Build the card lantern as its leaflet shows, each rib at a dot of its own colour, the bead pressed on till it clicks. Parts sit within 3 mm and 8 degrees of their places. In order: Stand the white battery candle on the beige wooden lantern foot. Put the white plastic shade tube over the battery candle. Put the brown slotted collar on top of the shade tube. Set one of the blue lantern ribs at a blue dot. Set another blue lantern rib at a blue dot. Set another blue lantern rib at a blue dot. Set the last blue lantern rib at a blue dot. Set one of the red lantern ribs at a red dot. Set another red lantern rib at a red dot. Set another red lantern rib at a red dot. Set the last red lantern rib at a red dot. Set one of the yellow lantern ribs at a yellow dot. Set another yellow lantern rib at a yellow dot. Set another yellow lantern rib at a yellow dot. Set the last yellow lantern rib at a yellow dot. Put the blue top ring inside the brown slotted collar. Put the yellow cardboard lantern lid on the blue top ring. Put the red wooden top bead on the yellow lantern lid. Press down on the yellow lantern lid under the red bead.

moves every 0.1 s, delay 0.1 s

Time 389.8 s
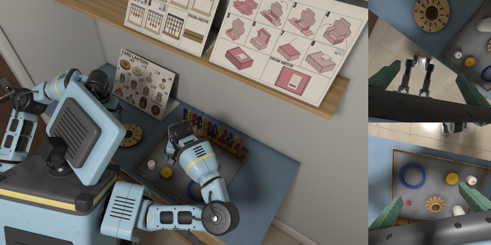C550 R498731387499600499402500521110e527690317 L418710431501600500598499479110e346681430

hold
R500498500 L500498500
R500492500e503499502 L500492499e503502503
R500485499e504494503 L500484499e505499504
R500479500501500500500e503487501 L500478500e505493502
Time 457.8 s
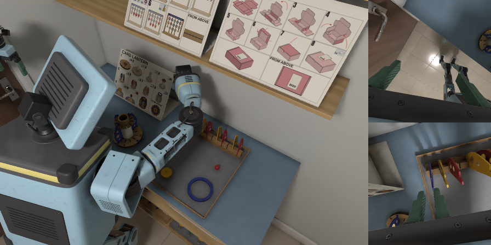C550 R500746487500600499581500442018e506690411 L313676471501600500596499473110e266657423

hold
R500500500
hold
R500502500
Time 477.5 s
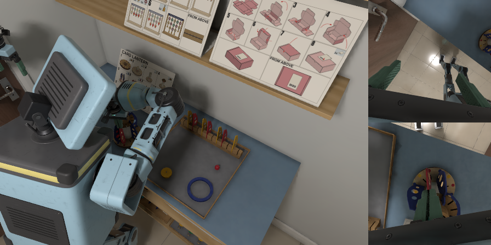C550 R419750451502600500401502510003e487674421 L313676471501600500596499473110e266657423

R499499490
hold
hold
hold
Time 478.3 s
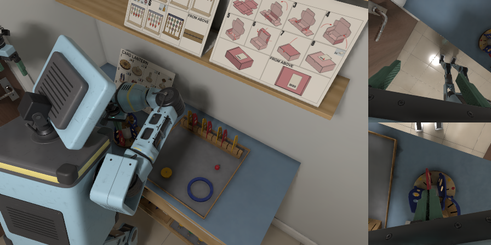C550 R419750450502600500401502510003e487674421 L313676471501600500596499473110e266657423

R501500508
R502500510
R501500507
hold
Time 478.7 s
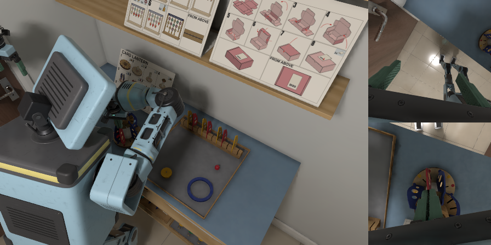C550 R419750453502600500401502511003e486675422 L313676471501600500596499473110e266657423

hold
hold
R500500503
R500500506
R500501505
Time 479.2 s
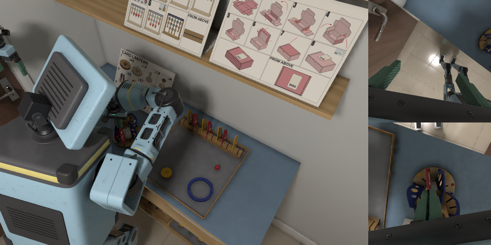C550 R419750454502600500401502510003e486675422 L313676471501600500596499473110e266657423

R500502503
R500505501
R501508500
R501510500
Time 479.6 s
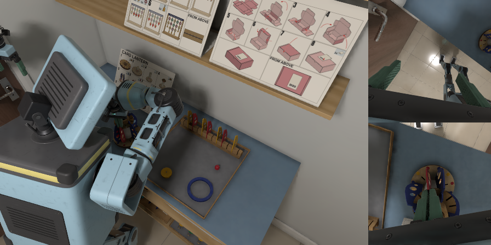C550 R419752455502600500401502510003e485676422 L313676471501600500596499473110e266657423

R500509500
hold
R500502500
hold
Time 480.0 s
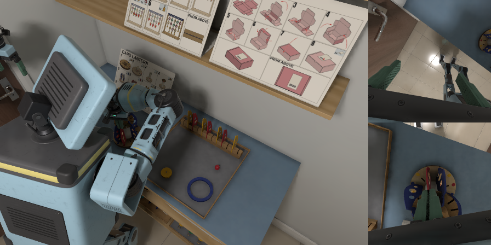C550 R419754455502600500401502510003e485677423 L313676471501600500596499473110e266657423

hold
R500502500500500500510
hold
hold
hold
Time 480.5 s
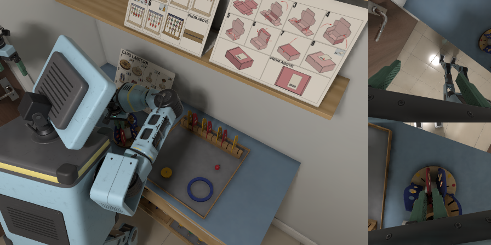C550 R419755455502600500401502510013e485678423 L313676471501600500596499473110e266657423

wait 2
R500488500
R502477500500501500505
R508471500500506501500e509480492
R516472498500513500500e514480489
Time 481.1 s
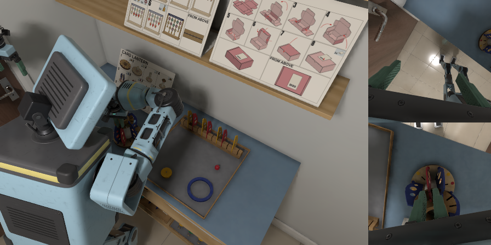C550 R420748455502600500401502512018e487673421 L313676471501600500596499473110e266657423

R527481498500521500500e521488486
R535494499500528500500e526493483
R539501499500530500500
R539501498500531500500
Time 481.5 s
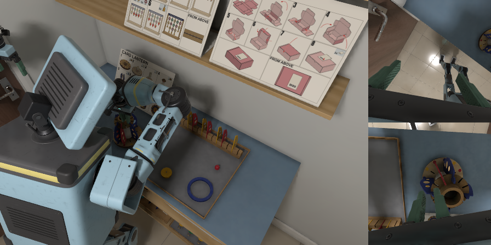C550 R432742454501600500411501545018e498669414 L313676471501600500596499473110e266657423

R539501498500531500500
R539501498500531500500
R539501498500530500500
R539501498500531500500e521497478
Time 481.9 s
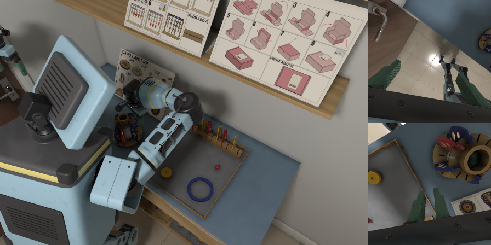C550 R449742454501600500441501581018e509669405 L313676471501600500596499473110e266657423

R539501498500531500500
R539500498500530500500
R540501498500530500500
R539501499500530500500
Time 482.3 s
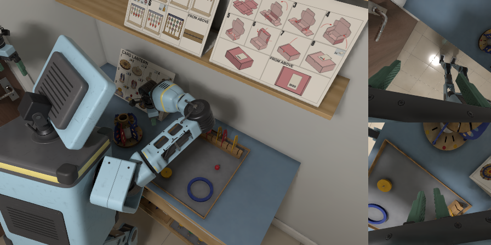C550 R466742453501600500484500599018e517669395 L313676471501600500596499473110e266657423

R539501498500531500500
R539500498500531500500e512500481
R539500498500530500500
R539501498500530500500
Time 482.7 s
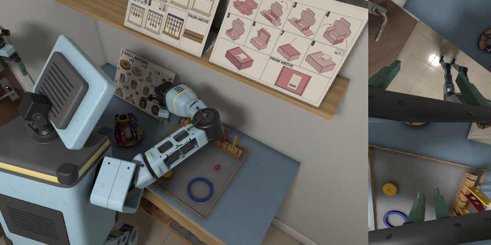C550 R484743452501600500530500595018e523670387 L313676471501600500596499473110e266657423

R539501498500531500500
R539501498500531500500
R539501498500530500500
R539501498500530500500e506502487
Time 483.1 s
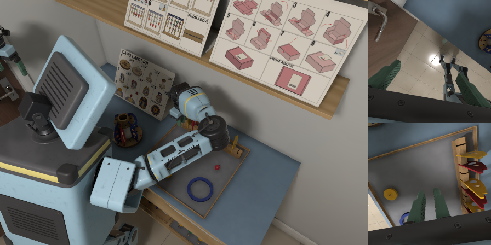C550 R501743452500600500570500571018e527672380 L313676471501600500596499473110e266657423

R539501498500531500500e505501488
R539500498500531500500e504501490
R539501498500530500500e503501492
R539501498500530500500
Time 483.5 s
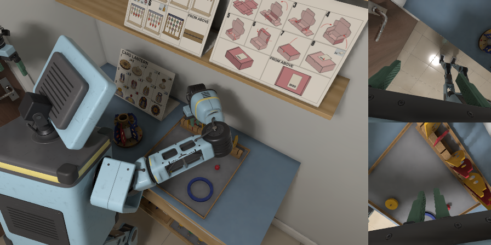C550 R518743451500600500595500532018e529673375 L313676471501600500596499473110e266657423

R539502498500531500500
R539501498500531500500
R539500498500531500500
R539501498500530500500
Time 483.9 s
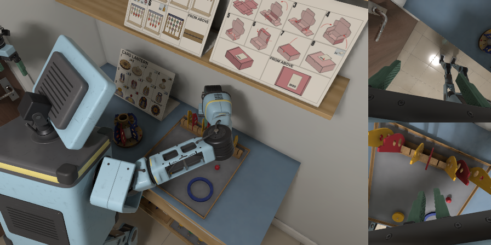C550 R535744450500600500599500485018e530675374 L313676471501600500596499473110e266657423

R537502498500530500500
R534504499500528500500
R524508499500519499500
R513513499499509499500
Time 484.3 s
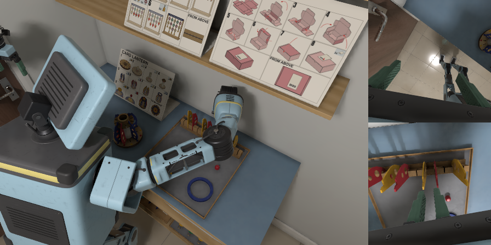C550 R550745450500600500584500446018e529677376 L313676471501600500596499473110e266657423

R506509500499503499500
hold
hold
hold
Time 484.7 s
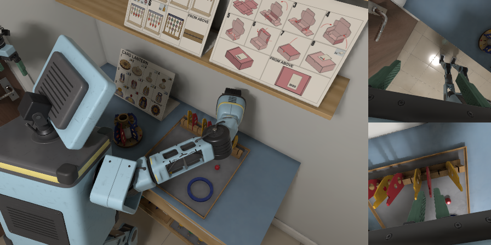C550 R552748450501600499581499442018e529678378 L313676471501600500596499473110e266657423

R500507500
R500514500
R500517500
R500514501e499502504
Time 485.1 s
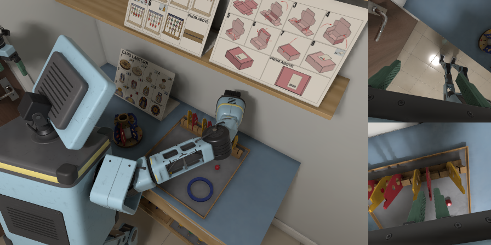C550 R552753450501600499581499442018e529680378 L313676471501600500596499473110e266657423

R500508500
hold
R500500500
R500501500500500500482
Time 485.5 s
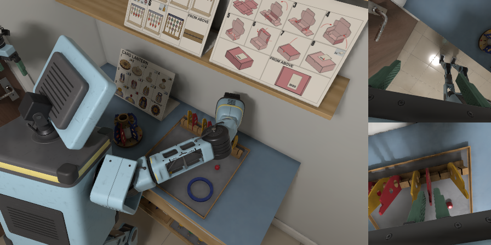C550 R553755450501600499581499442018e529680379 L313676471501600500596499473110e266657423

hold
hold
hold
hold
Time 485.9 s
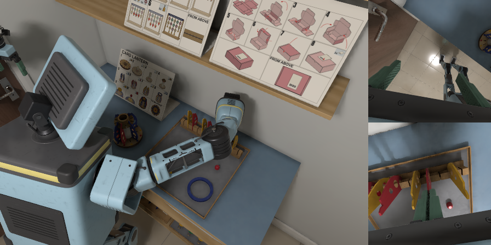C550 R553755450501600499581499442003e529680379 L313676471501600500596499473110e266657423

hold
R500489500
R499476500
R496463496
R491460489
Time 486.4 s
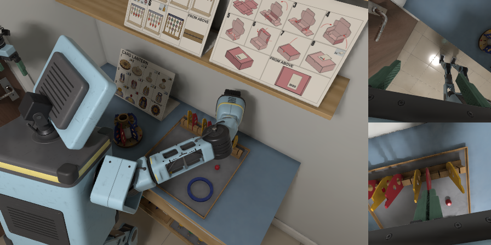C550 R552746449501600499581499442003e529676377 L313676471501600500596499473110e266657423

R482473476
R473490463e512503453
R467497459499499500500e512510452
R463496464499497500500e507509460
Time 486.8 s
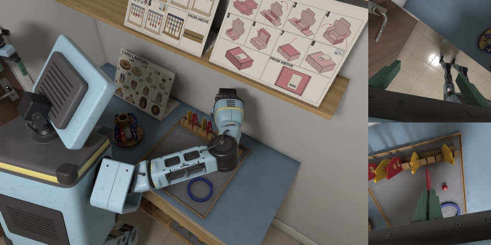C550 R541738436502600500582499442003e534676359 L313676471501600500596499473110e266657423

R457494484499489501500e502503483
R452485506500481501500e498492506
R449486515499478501500e497488520
R449485517499477500500e494486524
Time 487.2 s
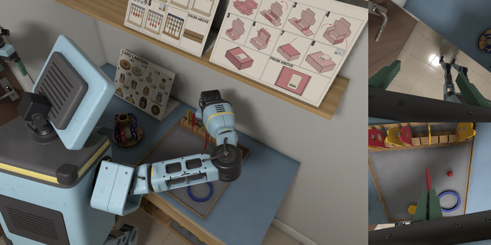C550 R521733434501600499593499463003e533674358 L313676471501600500596499474110e266657423

R451483518500478500500e492483526
R451483518500478501500
R450483517500478501500
R450483517500478501500
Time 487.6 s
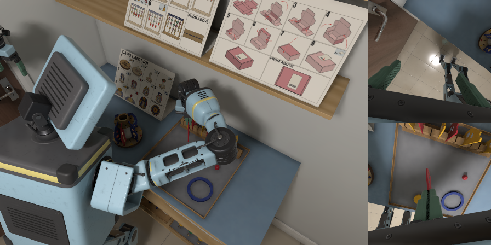C550 R500726441501600499600499496003e529667370 L313676471501600500596499473110e266657423

R451484517500478501500
R451484518500478501500e481484533
R450483518501478501500e478483533
R450483517501478500500e476484532
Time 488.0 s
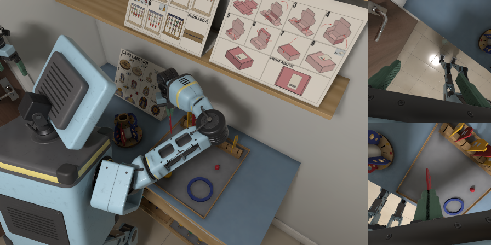C550 R478719449501600500596500529003e521660385 L313676471501600500596499473110e266657423

R451484516500478500500e474488533
R451484517500477501500e472489532
R450487516500477501500e471492531
R448491515501478500500e467492531
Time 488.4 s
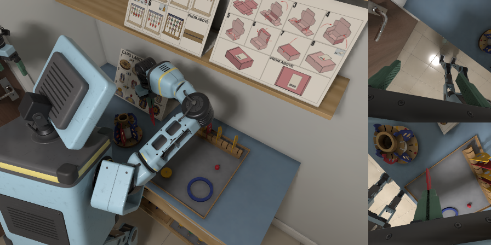C550 R456712456501600499580500560003e509656399 L313676471501600500596499473110e266657423

R447495514501478500500
R447498513500478501500
R447499512500478501500
R447500512501478500500
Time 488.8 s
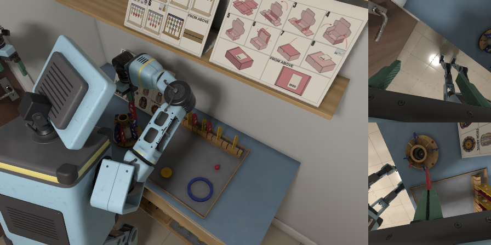C550 R433711461500600499556500583003e492655412 L313676471501600500596499473110e266657423

R448500511501478500500
R447500511501478501500e456502521
R447501511500478501500e454503518
R450505511500479500500
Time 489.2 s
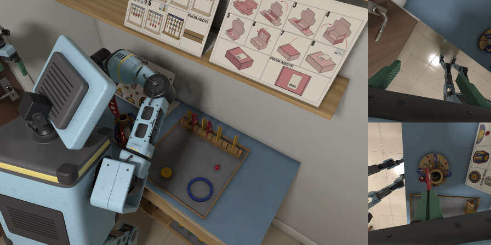C550 R410711466500600500525500597003e473656421 L313676471501600500596499473110e266657423

R465521509501485500500
R481538506501492500500
R495550504
R502553503
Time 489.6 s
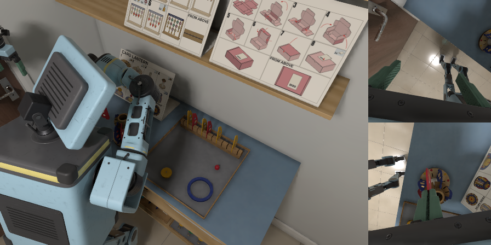C550 R399725469501600500510500599003e464665426 L313676471501600500596499473110e266657423

R504552502500500500500
R504550501
R503540501
R502528500
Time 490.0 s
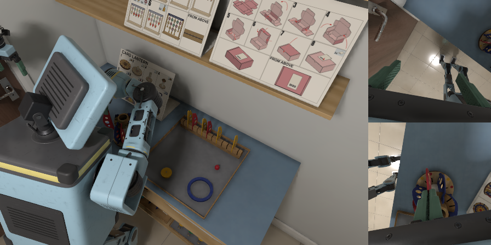C550 R401746469501600500510500600003e465676429 L313676471501600500596499473110e266657423

R501514500
hold
hold
R501501501
R502502503
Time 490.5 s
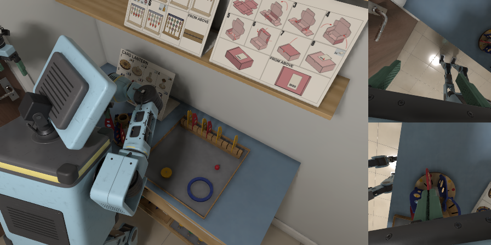C550 R401750469501600500510500600003e465678429 L313676471501600500596499473110e266657423

hold
R501500501
R503499500
R506499499
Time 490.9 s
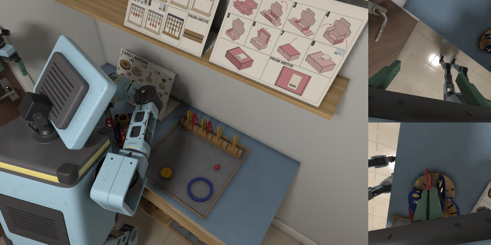C550 R402750470501600500510500600003e465678429 L313676471501600500596499473110e266657423

R509500499e506495498
R510500499
R506500499
R503501499
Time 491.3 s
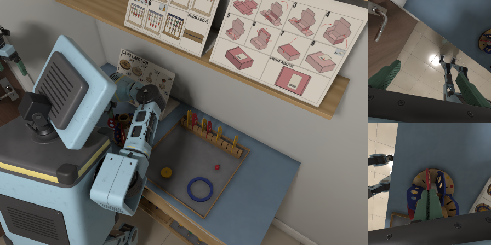C550 R406750470500600500510500600003e468677428 L313676471501600500596499473110e266657423

hold
hold
hold
R496500501
R492500501
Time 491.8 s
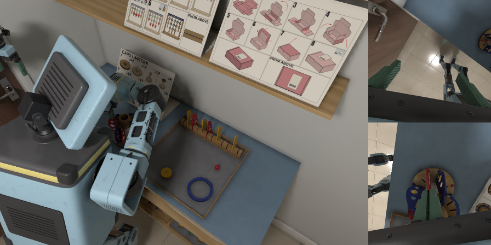C550 R405750470501600500510500600003e468677428 L313676471501600500596499473110e266657423

R491500501
R492500501
R495500500
hold
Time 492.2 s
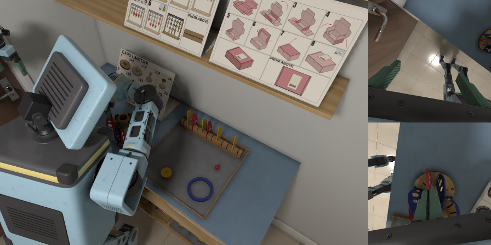C550 R402750470501600500510500600003e465677429 L313676471501600500596499473110e266657423

hold
R501500500
R502501500
R503501499
R505500499
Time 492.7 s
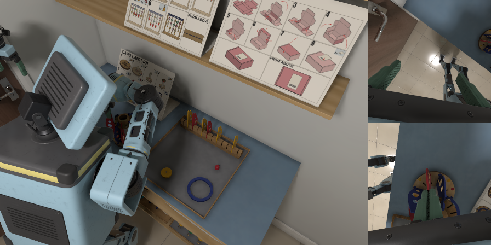C550 R403750470501600500510500600003e466677429 L313676471501600500596499473110e266657423

R508500499
R510500499
R507500499
hold
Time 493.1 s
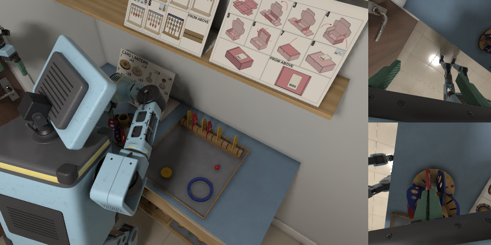C550 R406750470500600500510500599003e469677428 L313676471501600500596499473110e266657423

hold
hold
R504500499
R507500498
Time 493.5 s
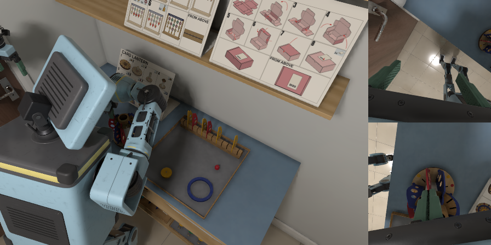C550 R407750469501600500510500600003e469677428 L313676471501600500596499473110e266657423

R506501499
R503503500
R501506500
R500508500
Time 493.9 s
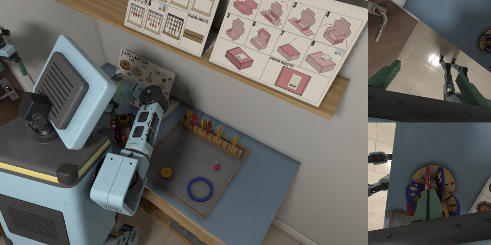C550 R408752469501600500510500600003e471677428 L313676471501600500596499473110e266657423

R500509500
R501508500
R500505500
hold
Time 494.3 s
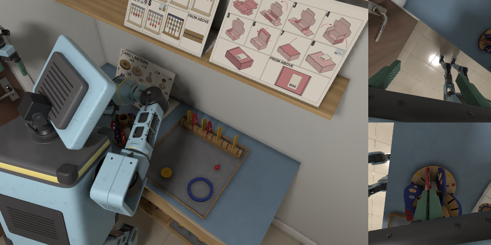C550 R408754469500600500510500600003e471679428 L313676471501600500596499473110e266657423

hold
hold
R500502500500500500510
hold
R500501500
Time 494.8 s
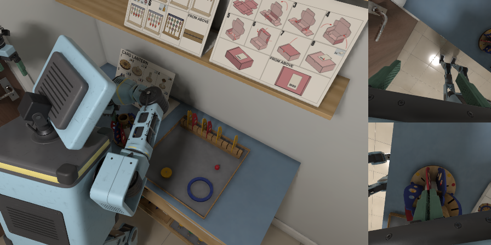C550 R408755469501600500510500600013e471679428 L313676471501600500596499473110e266657423

hold
hold
hold
R500489500
R502478500500501500505
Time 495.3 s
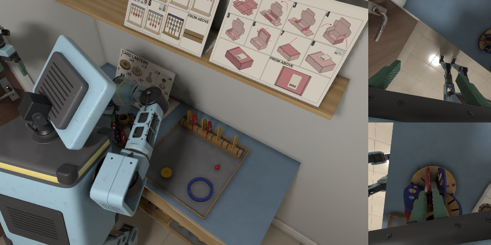C550 R408755469501600500510500600013e471678428 L313676471501600500596499473110e266657423

R511470499500505500500
R523471498500511500500
R538481498500518500500
R549494498500523500500
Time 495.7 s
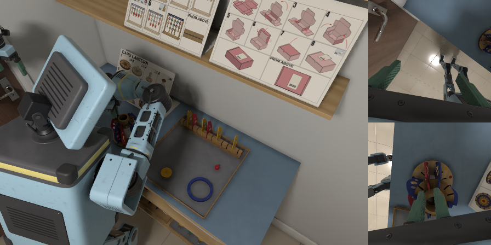C550 R415743468501600500522499598018e480671424 L313676471501600500596499473110e266657423

R553501498500525500500e537493482
R553502498500526500500
R553501497500526500500
R554501497499526500500
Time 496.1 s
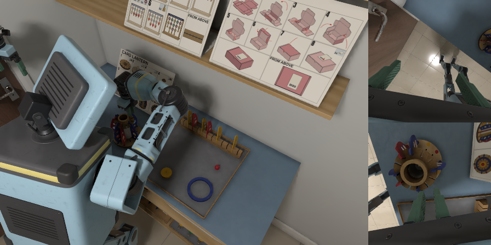C550 R438742468501600501557499582018e496670415 L313676471501600500596499473110e266657423

R554501497499526500500
R553501497500525500500
R553501498500525500500e525499477
R554501498500526500500e522497477
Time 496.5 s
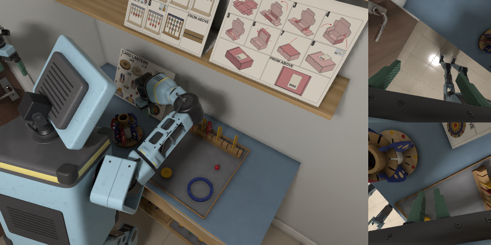C550 R462743467500600500584500554018e509670405 L313676471501600500596499473110e266657423

R554501497500526500500
R554501497500526500500
R553501497500525500500
R553501497500525500500
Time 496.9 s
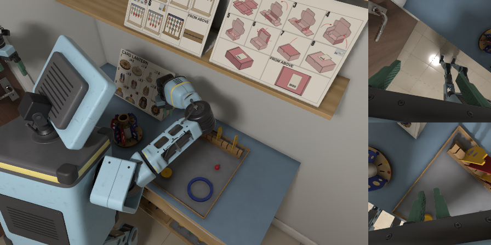C550 R485743466500600500598500518018e518671395 L313676471501600500596499473110e266657423

R553501497500526500500
R553501497499526500500
R553501498499526500500e506501490
R553502498500525500500
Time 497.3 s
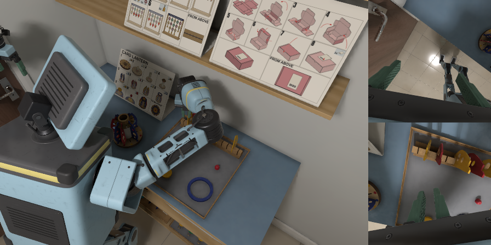C550 R509744465500600500598500478018e522673389 L313676471501600500596499473110e266657423

R553501498500525500500
R549504496500524500500
R534509498500516499500
R517514499499508498500
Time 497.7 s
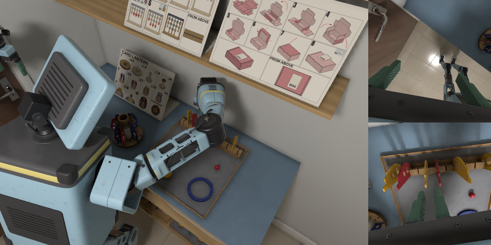C550 R530745464499600500584501445018e524676388 L313676471501600500596499473110e266657423

R506509500499503498500
hold
hold
R500500500
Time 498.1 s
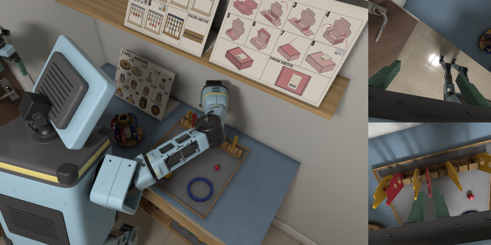C550 R533748464501600499581499441018e523677389 L313676471501600500596499473110e266657423

R500502500
R500507501
R500513501
R500516501
